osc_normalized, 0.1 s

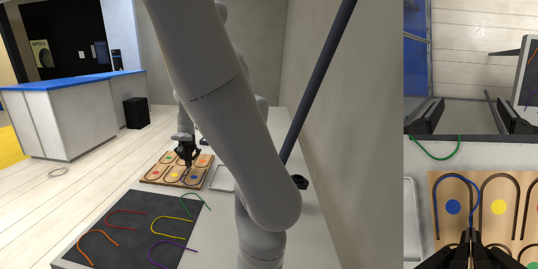R 352 -143 63, 0 -1 -100, 100 -4 0, 2. L 446 606 228, 0 0 -100, 0 -100 0, 85. Camera 97 656 524, 21 -91 -36, -98 -21 -4

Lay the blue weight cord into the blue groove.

[-0.006, -0.030, -0.037, 0.000, 0.000, 0.000, 1.00, 0.000, 0.000, 0.000, 0.000, 0.000, 0.000, -1.00]
